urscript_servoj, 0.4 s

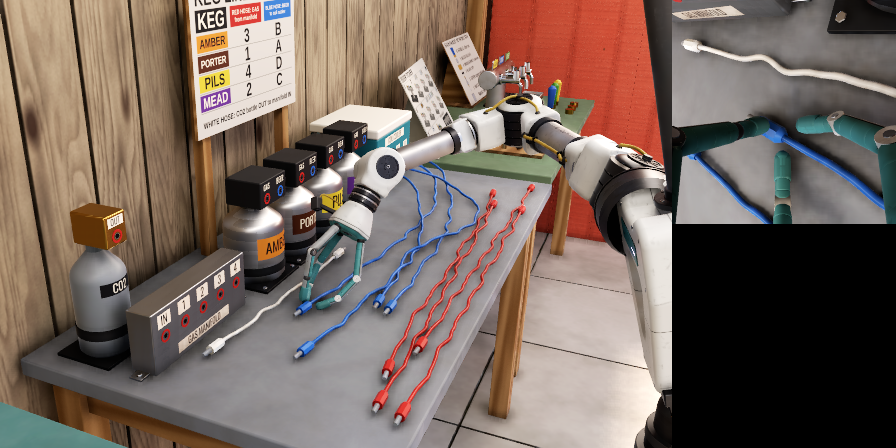R joints 122 67 -118 105 -64 39 -35, 648 -156 16, 36 57 -74, -40 -63 -67, 28, tips 0 -22 200, 18 9 199, -18 9 199. Torso joints 155. Base. Camera 357 980 643, 19 -91 -37, -98 -21 0
servoj([2.1264, 1.1716, -2.0509, 1.8310, -1.1203, 0.6757, -0.6135])
rq_move(214)
set_thumb([0.000, -0.022, 0.200])
set_index([0.018, 0.009, 0.199])
set_middle([-0.018, 0.009, 0.199])
set_torso([0.155])
set_base([0.000, 0.000, 0.0000])

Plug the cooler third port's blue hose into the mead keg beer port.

servoj([2.1208, 1.1676, -2.0537, 1.8254, -1.1080, 0.6722, -0.6335])
rq_move(208)
set_index([0.019, 0.012, 0.200])
set_middle([-0.020, 0.013, 0.200])
set_base([0.000, 0.000, 0.0003])
